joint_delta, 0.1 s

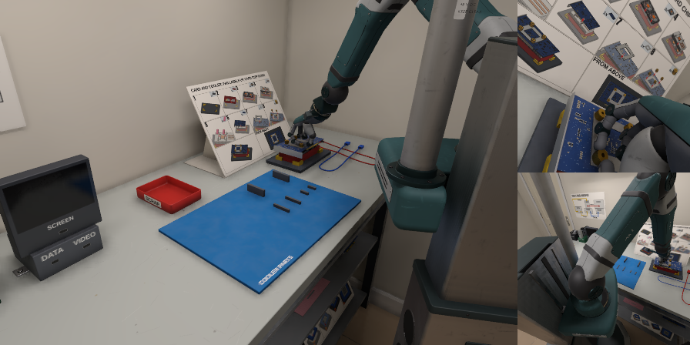R joints -39 43 110 -10 0, 494 370 67, 1 1 -100, 78 63 1, 0, tips 10 37 107, 26 55 108, 7 43 70. Torso joints 715. Base. Camera -591 344 478, 89 14 -43, 16 -99 2

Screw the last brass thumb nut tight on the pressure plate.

R500501499500500500t505504497i497496497m500500501 B500500500
